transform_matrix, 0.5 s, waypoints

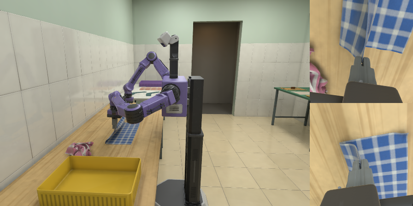R 458 -249 126, 10 0 -100, -100 1 -10, 2. L 455 175 127, 8 0 -100, -100 1 -8, 2. Base. Camera 69 1448 616, 8 -97 -24, -100 -8 -1
right matrix: -0.011 -0.995 0.095 0.458 -1.000 0.011 0.001 -0.249 -0.002 -0.095 -0.995 0.126; gripper: 0.002
left matrix: -0.012 -0.997 0.081 0.455 -1.000 0.012 0.000 0.175 -0.001 -0.081 -0.997 0.127; gripper: 0.002
base: 0.000 0.000 0.000

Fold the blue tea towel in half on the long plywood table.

right matrix: -0.010 -0.992 0.122 0.404 -1.000 0.011 0.003 -0.250 -0.004 -0.122 -0.992 0.079; gripper: 0.001
left matrix: -0.012 -0.996 0.084 0.402 -1.000 0.012 -0.002 0.175 0.001 -0.084 -0.996 0.080; gripper: 0.000
